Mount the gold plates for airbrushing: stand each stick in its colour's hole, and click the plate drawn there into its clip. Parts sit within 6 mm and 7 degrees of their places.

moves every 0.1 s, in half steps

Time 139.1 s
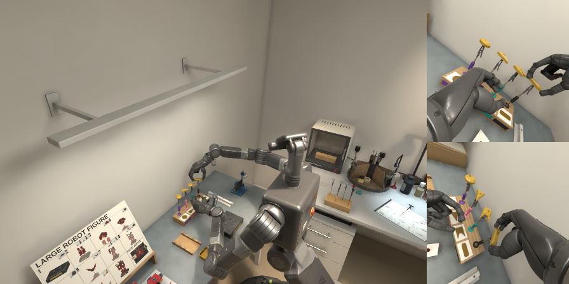C529 R476754588497600500401497487045t515517625i524576625m506576626r490540566l479539560e578716596 L479771561493528596600500508023t515472624i523434625m506434626r490460566l479461560e505764440

Rt500501500i500495500m500495500
Rt500503499i500499499m500498499
Rt500507499i499498500m500498499r500500497l500500498
R500496498
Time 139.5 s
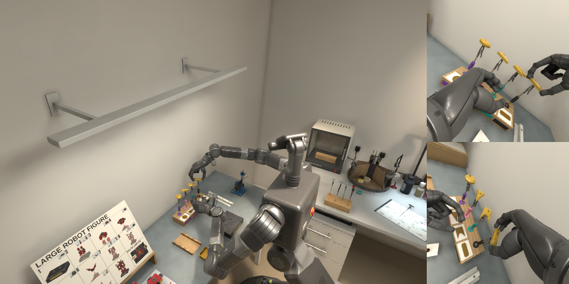C529 R476753588497600500401497487043t515517624i524575625m506575625r490540565l479539558e578716596 L479771561493528596600500508023t515472624i523434625m506434626r490460566l479461560e505764440

R505490497t501507499i499497500r500500497l501500497
R509486495m500497499r500500497
R507488495i500496499r500500497l501501498
Rt500506499l500500498
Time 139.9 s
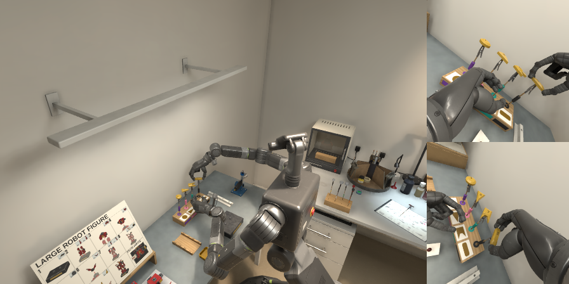C529 R477752587497600500401497487043t515517624i524575625m506575625r490540561l479540556e578715597 L479771561493528596600500508023t515472624i523434625m506434626r490460566l479461560e505764440

hold
Rr500501498l500501498
hold
R498502498 L503492494498498500500
R494508497e492498497 L506484487494496501500
R496512497e496498499 L509474477486494500500
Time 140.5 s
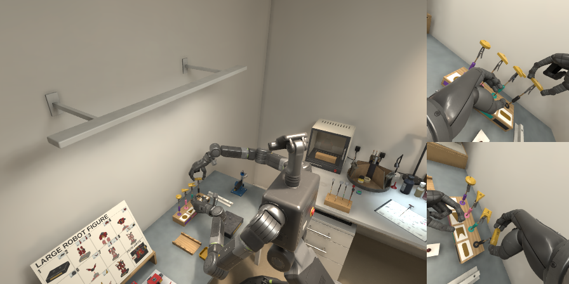C529 R476753587497600500401497487043t515517624i524575625m506575625r490541559l479541553e578715596 L479770560491529595600501509023t515472624i523434625m506434626r490460566l479461560e505764440

R508504499 L515464470480490501500
R514500500t500503500i500499500m500499500 L517456464474488500500
R512498500t500499500i500500501m500499500 L520450458469486502500
Ri500501500m500501500 L520448456467484501500
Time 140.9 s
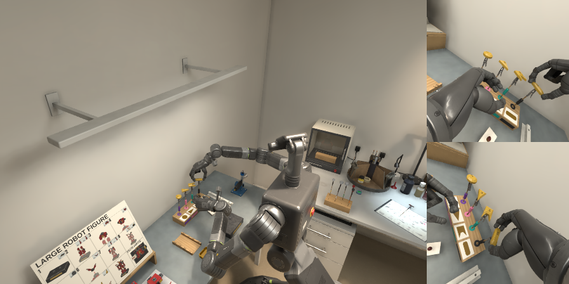C529 R477754587497600500401497487044t515516624i524575626m506575625r490541559l479541553e579715597 L482763553484545588599503516023t515472624i523434625m506434626r490460566l479461560e502762440

Rt500498500i500502500m500502500 L523446455465484501500e505498535
Rt500498500i500503499m500503500 L520450458467484501500e522508542
Rt500497500i500503500m500503500 L518456462471486502500e532514543
R500488498t500498500i500503500m500503500r500500502l500500502 L515464470478488501500e527510538
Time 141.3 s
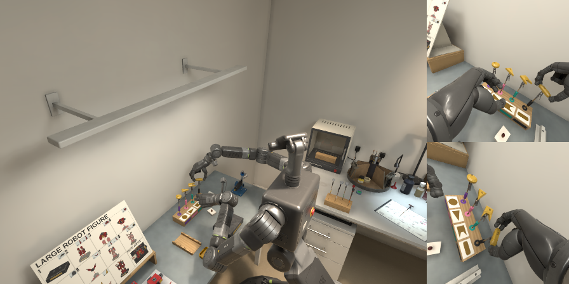C529 R477754587497600500401497487048t515514624i524577625m506578625r490541559l479541553e580715597 L485755546476561576597508524023t515472624i523434625m506434626r490460566l479461560e505763447

R500472498l500499504 L512472475484492502500
R506456499500500502500 L506482485490494501500
R516452500499500504500r500500502l500498503 L503492492
R537458507498502512500l500499502
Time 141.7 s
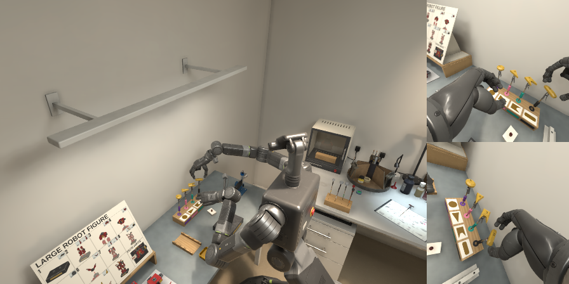C529 R479747588496600499401496487052t515513624i524580625m506580625r490541562l478539557e581713598 L486751542472568568595511528023t515472624i523434625m506434626r490460566l479461560e507763452

R567476514497502520500r500500502l500500502
R592500517498502528500r500500502
R606514520497502532500
R603522517496502530500r500500502
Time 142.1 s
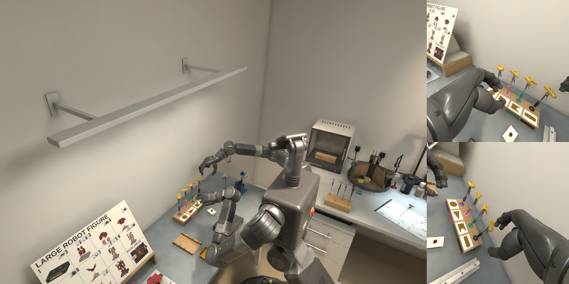C529 R494746591479598499403479489052t515513624i524580625m506580625r490541564l478539559e604717604 L486751542472568568595511528023t515472624i523434625m506434626r490460566l479461560e507763452

R591526513496502526500 L501498496
R570526508497502520500
R550522505498502514500
R528514502499500508500r500499501
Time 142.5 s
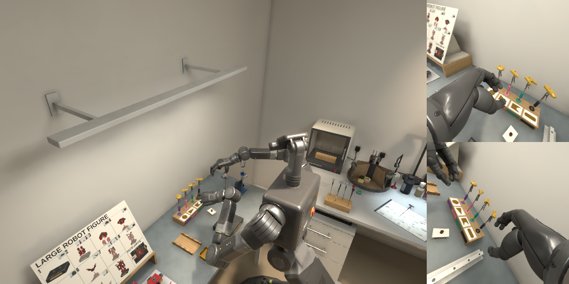C529 R508751593464593497407464491052t515513624i524580625m506580625r490541565l478539559e625718604 L487750541472568568595511528023t515472624i523434625m506434626r490460566l479461560e507763451

R512506502499500504500
hold
hold
hold
